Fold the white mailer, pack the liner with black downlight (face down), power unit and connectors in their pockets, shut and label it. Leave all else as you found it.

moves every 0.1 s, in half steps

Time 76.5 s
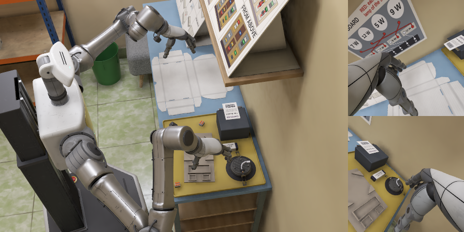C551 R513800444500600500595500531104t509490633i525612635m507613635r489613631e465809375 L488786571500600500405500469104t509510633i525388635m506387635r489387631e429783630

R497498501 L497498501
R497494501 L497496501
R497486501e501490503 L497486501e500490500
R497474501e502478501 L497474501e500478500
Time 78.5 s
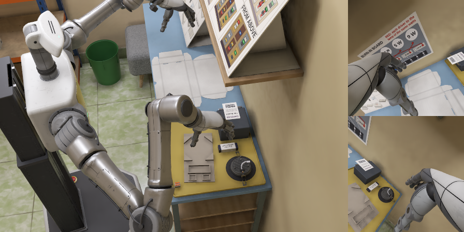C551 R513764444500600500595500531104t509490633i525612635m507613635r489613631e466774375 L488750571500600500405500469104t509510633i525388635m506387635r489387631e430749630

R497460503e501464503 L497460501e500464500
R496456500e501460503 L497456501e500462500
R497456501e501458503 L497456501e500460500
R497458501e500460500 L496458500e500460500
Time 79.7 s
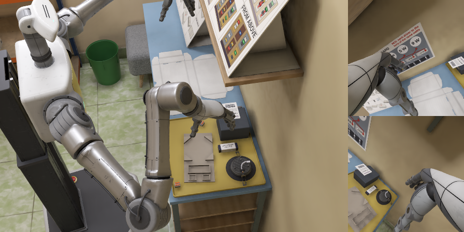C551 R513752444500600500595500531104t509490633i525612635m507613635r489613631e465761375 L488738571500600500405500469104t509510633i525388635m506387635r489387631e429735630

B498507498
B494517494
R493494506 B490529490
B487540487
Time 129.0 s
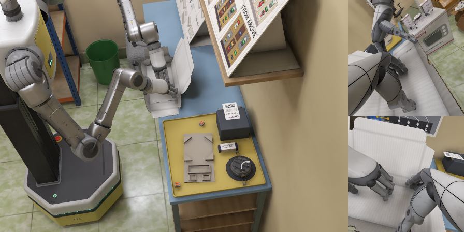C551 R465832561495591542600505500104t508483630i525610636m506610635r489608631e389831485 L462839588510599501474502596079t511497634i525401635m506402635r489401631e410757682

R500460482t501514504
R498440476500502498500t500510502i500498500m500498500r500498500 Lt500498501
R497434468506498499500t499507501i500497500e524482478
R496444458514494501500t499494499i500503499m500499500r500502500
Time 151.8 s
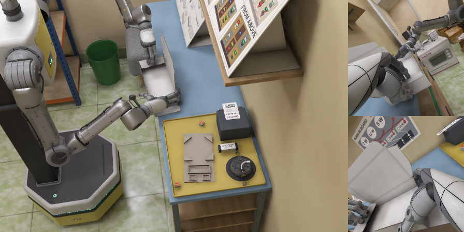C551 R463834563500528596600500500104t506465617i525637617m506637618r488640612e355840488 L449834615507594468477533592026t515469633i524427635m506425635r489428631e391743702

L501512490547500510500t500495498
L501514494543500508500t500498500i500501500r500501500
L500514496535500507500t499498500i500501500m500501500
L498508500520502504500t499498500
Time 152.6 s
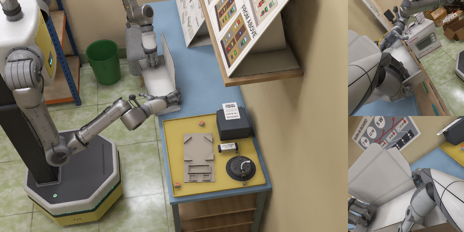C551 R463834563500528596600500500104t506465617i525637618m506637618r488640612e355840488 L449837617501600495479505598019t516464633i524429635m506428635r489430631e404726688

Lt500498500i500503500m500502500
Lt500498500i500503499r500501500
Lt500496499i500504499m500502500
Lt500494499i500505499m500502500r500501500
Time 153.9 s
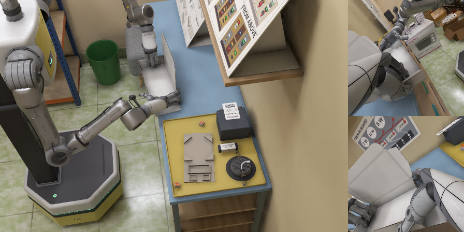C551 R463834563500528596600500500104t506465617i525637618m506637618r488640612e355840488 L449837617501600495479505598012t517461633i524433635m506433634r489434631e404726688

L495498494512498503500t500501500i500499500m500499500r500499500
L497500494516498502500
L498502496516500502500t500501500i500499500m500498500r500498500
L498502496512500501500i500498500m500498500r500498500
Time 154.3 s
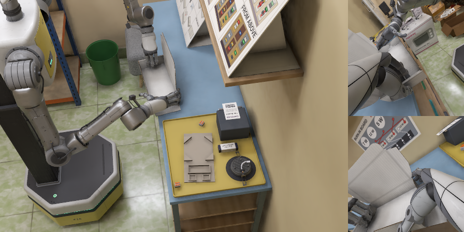C551 R463834563500528596600500500104t506465617i525637618m506637618r488640612e355840488 L449837616499600503478497598015t516463633i524432635m506432634r489433631e408720682

Lt500502500i500497500m500497500r500497500
Li500497500
Lt499503501i500499500m500500501r500500501
Li500499500m500500501r500503501
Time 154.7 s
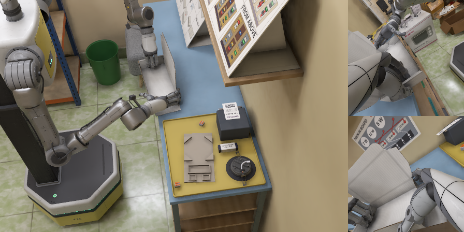C551 R463834563500528596600500500104t506465617i525637618m506637618r488640612e355840488 L448838616499600507478493597021t516466634i525428635m506429635r489431631e409719680

L498498502t500495499i500503499m500501500r500502500
Lt500493498r500501500
L498500500t500493498i500504499r500501500
Lt500494498m500502499
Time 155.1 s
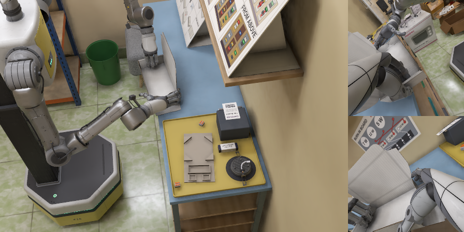C551 R463834563500528596600500500104t506465617i525637618m506637618r488640612e355840488 L448838617499600507478493597019t516464634i525429635m506429635r489432631e409719681

Lt500493498i500504499
Lt500492498i499504499
L498498498498500500500t500492498i499505499
L498498500490500499500t500491498m500501500
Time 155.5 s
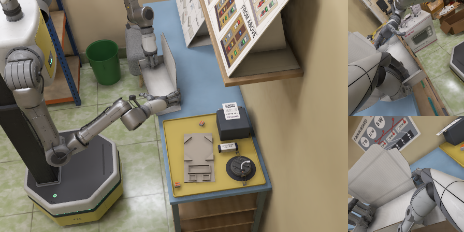C551 R463834563500528596600500500104t506465617i525637617m506637618r488640612e355840488 L448838616499600506478494597015t517462633i524431634m506431634r489433631e409720681

L498498504480500496500t500491497i500506499m500502500
L497498508473500494500t500489497i500507499r500501500
L497498508471500495500t500488496i499508498m500503499
L497498506473500494500t500487496i499509497m500504499r500502500
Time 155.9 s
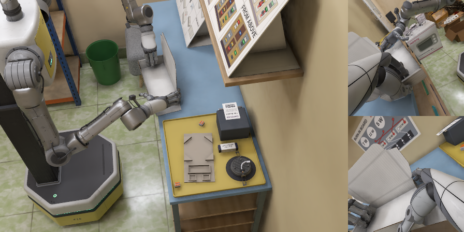C551 R463834563500528596600500500104t506465617i525638617m506637618r488640612e355840488 L448837617502600492478508597013t517461633i525432635m506431635r489433632e402729692

L496500504475500494500t500487496i499510497m500504499
L498500502484500498500t500486495i499510497m500504499r500502499
Lt500485495i499511497r500505498
Lt500484494m500505498
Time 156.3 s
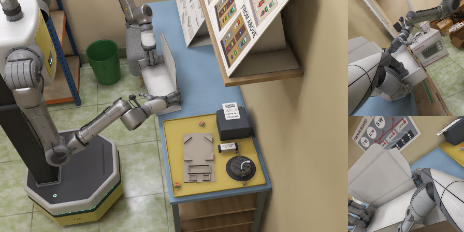C551 R463834563500528596600500500104t506465617i525638617m506637618r488640612e355840488 L448838617504597478479522595010t517459633i525433635m506433635r489434631e397736697

Lt500483494i498512496r500504499
L498498498500500498500t500481493i498513496m500506498
Lt500480492i498513495
Lt500479492i499514495r500504498
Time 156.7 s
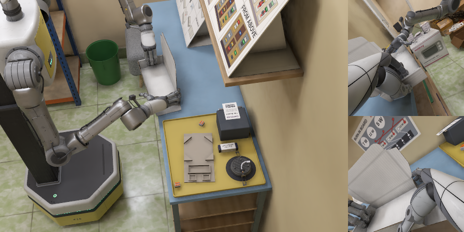C551 R463834563500528596600500500104t506465617i525638617m506637618r488640612e355840488 L448838617505597478479522595009t517459633i524434635m507434635r489435632e396737697

Lt500478491m500506497r500505498
Lt500477490i498515494
Lt500477490m499507497r500504499
Lt500476489i498515494
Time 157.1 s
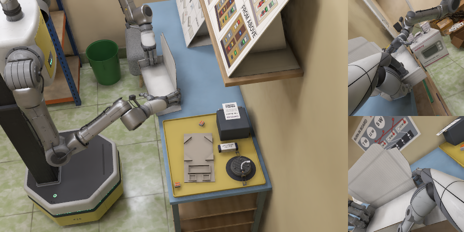C551 R463834563500528596600500500104t506465617i525638617m506637618r488640612e355840488 L448838617505597478479522595006t517458633i525435634m507435634r489436631e396737697

Lt500476490r500503499
Lt500476489i498514495m500505498r500503499
Lt499477490r500503499
Lt499477489i497515494m500506498
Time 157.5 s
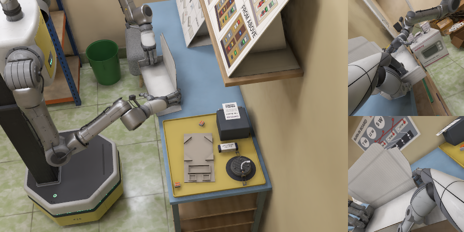C551 R463834563500528596600500500104t506465617i525638617m506637618r488640612e355840488 L448838617505597478479522595001t518455632i525438634m506438633r489438630e396737697

Lt499477489
L500498498502500502500t499476489
L498496496510498503500t499476489r500503499
L497496492520496504500t499476489
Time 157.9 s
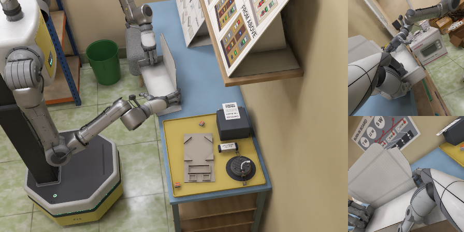C551 R463834563500528596600500500104t506465617i525638617m506637618r488640612e355840488 L448838618504598481478520596001t518455632i524438634m506438633r489438631e397735696

L497496490524496504500t498476489m500506497
L497496490525496506500t498476489
L497498490527496506500t498476489m500506497r500503499
L499498492524498504500t498475489
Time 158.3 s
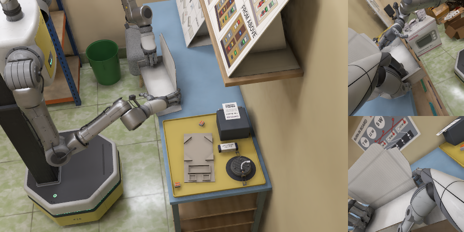C551 R463834563500528596600500500104t506465617i525638617m506637618r488640612e355840488 L448838617500600498475502597001t518456633i524439634m506439633r489439630e405725688

L508496495512502501500t498475489i499514495
L516496501500508500500t498474488r500503499
L526498502496514498500t498474488
L534498499498518498500t497474488
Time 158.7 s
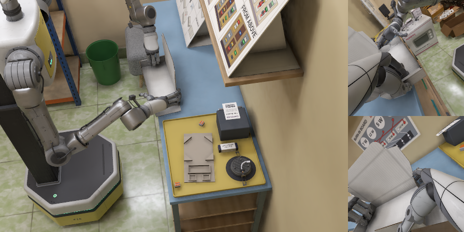C551 R463834563500528596600500500104t506465617i525638617m506638617r488640612e355840488 L452838617500600501482499598001t518456633i525439634m507439633r489440630e408722682

L532496497500516500500t497474488
L522498496502512500500t497474488
Rm500498501 L510498495t497474488
L504498498500502500500t497474488i498513495
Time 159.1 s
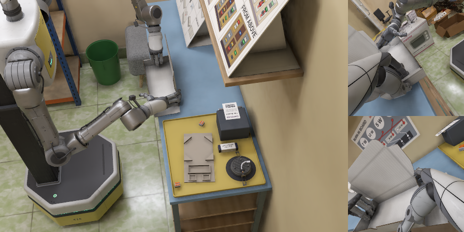C551 R463834562501528596600500499104t506465617i524640616m506638617r488640612e355840488 L456837617500600502489498599001t517456633i525439634m507439633r489440630e412721677

Lt497474488
Lt497474488
Lt496477490i498511495m500504498e505498489
L500500496502502500500t494482493i498508497m500503499r500501500
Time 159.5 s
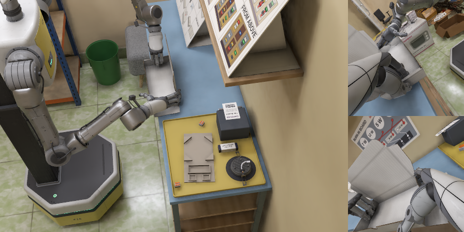C551 R463834562501528596600500499104t506465617i524640616m506638617r488640612e355841488 L456837617499600502489498599001t517457633i525439634m507439633r489440630e412721677

L500500496506502499500t494486494i499506497m500502499
L500502496510502499500t494488495i499504498m499501500
L500502496512502501500t495489496i500503499
L499502494514502501500t495490496i500503499
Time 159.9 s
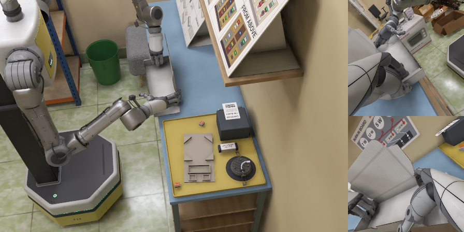C551 R463834562501528596600501499104t506465617i524640616m506638617r488640612e355841488 L456838617499600508491491599002t517458633i524439634m506439633r489440630e414718672

L500504496514502501500t495491497i500502500m501500500r500499500
Lt496491497
Lt496491497i500501500m500499500
Lt496491497
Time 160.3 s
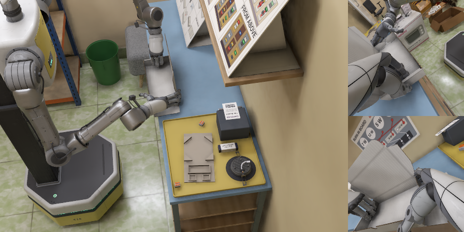C551 R463834562501528596600501499104t506465617i524639616m506638617r488640612e355841488 L456838617499599513491487599003t517458633i525438635m506438633r489439630e416715667

Lt496492497
L498500498500498500500t497494498
L496500498494492499500t499499500i500501500
L494498499490486499500t500501500i500499500r500499500
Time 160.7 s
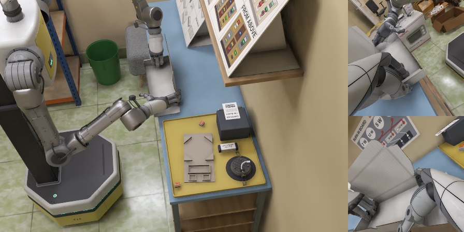C551 R463834562501527596600501499104t506465617i524639616m506638617r488640612e355841488 L456838617499599511487489599005t517459634i525439635m506438633r489439630e416716669

Rm500499501 L494498501486490499500m500499500
L496494502486496497500i500499500m501500500
L498478502490500497500m500499500
L498460502494500499500t500499499i500498500m500498500r500498500
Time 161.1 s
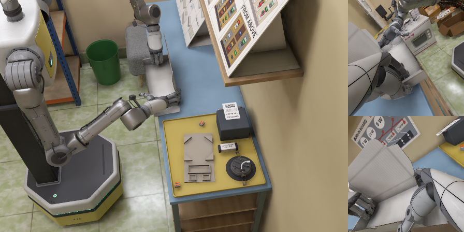C551 R463834563500528596600500500104t506465617i524639616m506638618r488640612e355841488 L455835617500600503484497599008t517462634i525437635m506438633r489438630e411719677

L498444500496500498500t500502499i500495500m500495500r500495500
L496442500496500500500t501497499i500501500m500501500r500501500
L496458502496500500500t501496499m500504500r500502500
L498480504t500502501i500499501m500498502r500500501
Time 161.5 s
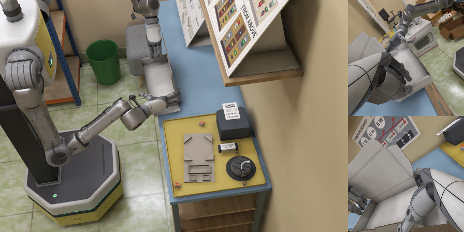C551 R463834563500528596600500500104t506465617i525638617m506637618r488640612e355841488 L455825617500600500484500599006t517460633i525437635m506438633r489438630e408711679

Li500500501m500499502r500501501
L498500502t499505501i500502501m500502502
Lt501492498i499505499m500502500
Lt500498500i500502500m500501500r500502500
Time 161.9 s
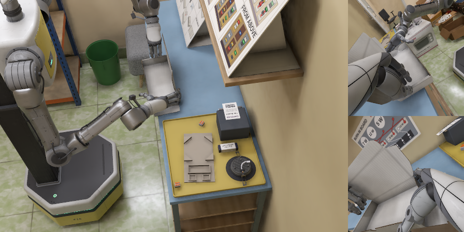C551 R463834563500528596600500500104t506465617i525637617m506637618r488640612e355841488 L455825618500600500484500599009t516463634i525438636m506438635r489438631e407711679

L498498500t501496501i500504500m500502500r500505500
Lt500499501i500504500m500504500r500505500
Lt501496501i500506500m500505500r500505500
L498498500t501495500m500505500r500502500
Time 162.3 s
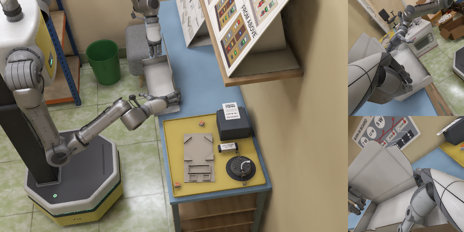C551 R463834563500528596600500500104t506465617i525637617m506637618r488640612e355841488 L455825618500600500484500599000t517458635i525443636m506442635r489444632e407711679

Lt501495500m500504500
Lt501488496i499507497m500504498
Lt502479492i497512495m500506497
Lt503472487i496516493m499508496
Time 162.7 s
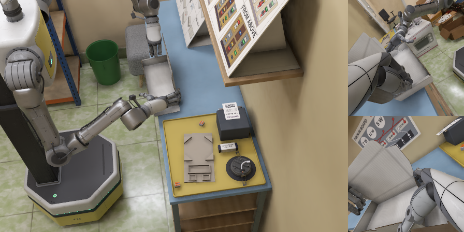C551 R463834563500528596600500500104t506465617i525637617m506637618r488640612e355841488 L455825618500600500484500599000t518453634i525444636m507446634r489445632e407711679

Lt504468484i495519491m499509496
Lt503474487i496517492m499506497
Lt502479490i496516493
Lt502482492i494513494m500502499
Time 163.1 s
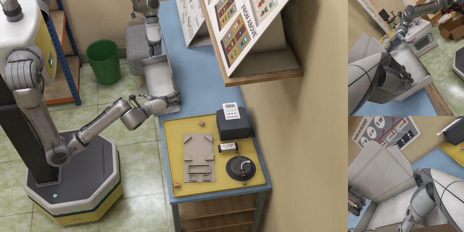C551 R463834563500528596600500500104t506465617i525637617m506637618r488640612e355841488 L455825618500600500484500599000t519448632i528445636m505450633r489445632e407711679

Lt502479490i493516493m500503499
Lt502478488i497520491
Lt502481491i498518492m500502499
Lt502480491i500520492
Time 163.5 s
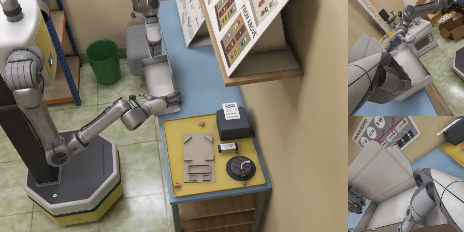C551 R463834563500528596600500500104t506465617i525637617m506637618r488640612e355841488 L455825618500600500484500599000t519449633i524441637m505450633r489445632e407711679

Lt502476488i500522491m500503498
Lt502481490i496518492m500502498
Lt501484492i498518493m500501499
Lt501482491i498519492m500501499
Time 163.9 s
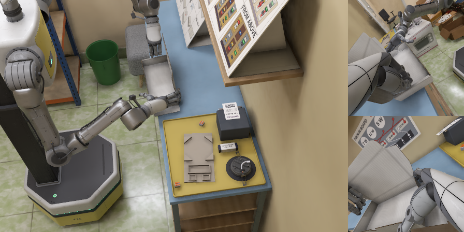C551 R463834563500528596600500500104t506465617i525637617m506637618r488640612e355841488 L455825618500600500484500599000t519448632i526441637m505450632r489445632e407711679

Lt503475487i495522490m500504498
Lt502476487
Lt502478488i493519491
Lt502481490i494518492m500501499
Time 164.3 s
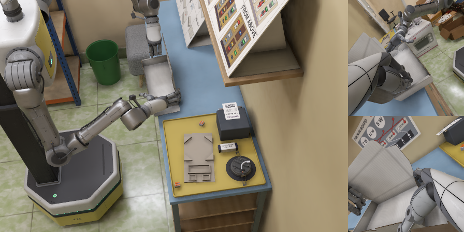C551 R463834563500528596600500500104t506465617i525637617m506637618r488640612e355841488 L455825618500600500484500599000t519447632i525440637m505452632r489445632e407711679

Lt502480489i495520491
Lt502479489i494521491m500502499
Lt502478488m500503499
L496500500t502478487i492521490
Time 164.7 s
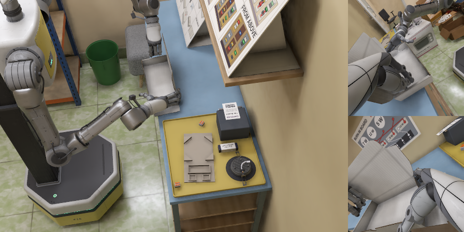C551 R463834563500528596600500500104t506465617i525637617m506637618r488640612e355841488 L455825618500600500484500599000t520443630i530444636m505452631r489445632e407711679

L490504503500496500500t501484491i492517493m500501500
L486506505500494500500t501486492i492516493m500499500
L488508505t501485492
L494510503t501485492m500501500
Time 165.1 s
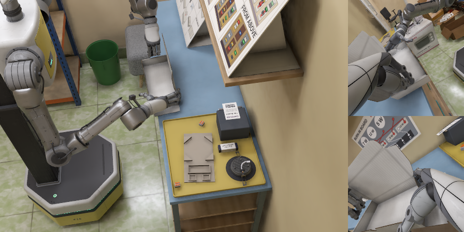C551 R463834563500528596600500500104t506465617i525637617m506637618r488640612e355841488 L453827619500600500482500598000t520443630i530445636m505452631r489445632e406712681

L498512498t501481489i491516492m500502499
L500512498t501482490
L498512498t501484491i491516492m500501499
L498512500t501481489i491520491r500502500
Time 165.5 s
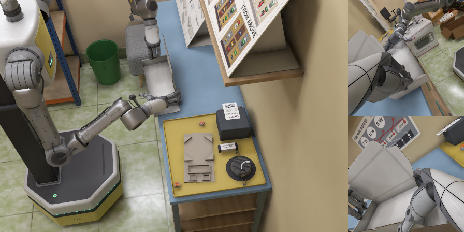C551 R463834563500528596600500500104t506465617i524637617m506637618r488640612e355841488 L453829619500600500482500598000t520444630i525439637m505453631r489445631e407714681

Lt502480489r500500499
L500496500t501481490i497523491r500498500
Rt500501501 L498470496500498500500t500493496i494516494m500496502r500495501
Rm500499500 L499446486500496498500t498506502i495508496m501492503
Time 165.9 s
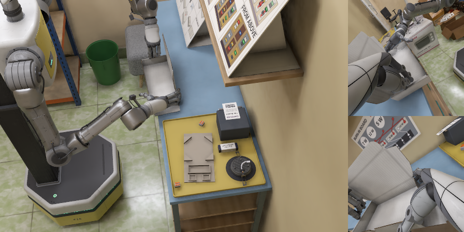C551 R463834563500528596600501500104t506465617i525637618m506637618r488640612e355841488 L453826618500600499480501598000t520443630i529441637m506451632r489444631e406713681

L503454470500494496500t497517504i497498499m501490503r500494500
L508476457501492494500t498513504i498501499m501492503r500498500
L511494449501492494500t497515503i498499499m500491502r500496500
L511500449499490494500t499507502m500495502r500499500
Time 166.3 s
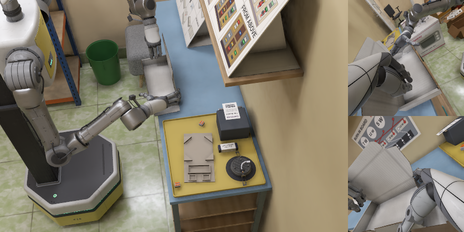C551 R463834563500528596600500500104t506465618i525637618m506637618r488640612e355841488 L456822609504600500475501597002t517458634i526441635m506440635r489439631e407710679

L511500449499488494500t499506501i499495500m500494501r500495500
L509500451499490492500t500502500i499497500m500498500r500498500
L511502451499490492500t499505500i500495500m500495500r500495500
L510506453497492494500t500501500i500499500m500499500r500499500
